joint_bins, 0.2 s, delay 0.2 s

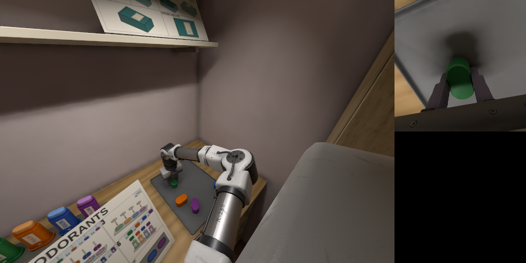R joints 76 100 -110 92 -81 70 18, 698 -296 25, 1 0 -100, -9 -100 0, 35. Torso joints 689. Base. Head -42 31. Camera 237 -61 654, 64 -58 -51, -67 -74 0

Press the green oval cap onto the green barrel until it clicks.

130 140 138 131 139 137 135 57 128 128 128 128 128 128
